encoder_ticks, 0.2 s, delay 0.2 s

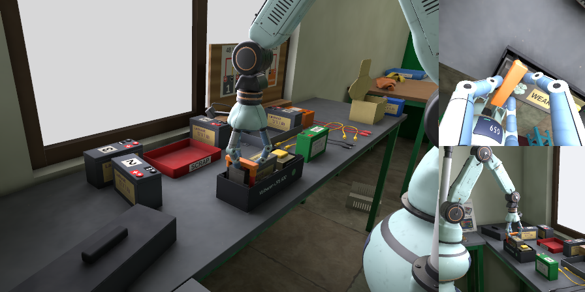R joints -16 15 124 -4 32 102, 358 111 116, 1 1 -100, 13 -99 -1, 44, tips 0 -26 146, 28 14 147, -29 15 147. Torso joints 247. Base. Camera -140 639 438, 69 -62 -37, -65 -76 4
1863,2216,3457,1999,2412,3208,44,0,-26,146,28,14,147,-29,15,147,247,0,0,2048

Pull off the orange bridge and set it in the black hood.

1861,2214,3455,1998,2416,3211,23,0,15,119,-13,-12,120,21,-13,106,247,0,0,2048
